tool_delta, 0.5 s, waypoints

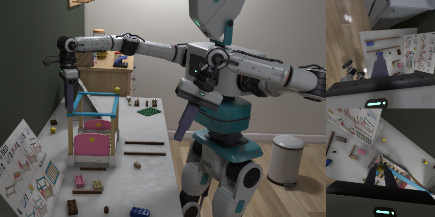R -358 497 1378, 0 100 0, -47 0 88, 26. L 72 427 979, -35 94 -4, -93 -35 -9, 0. Base. Camera 772, 2 33 94, 100 -6 0

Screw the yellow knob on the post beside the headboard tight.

R499501501500500628474 L500500500 B500500500
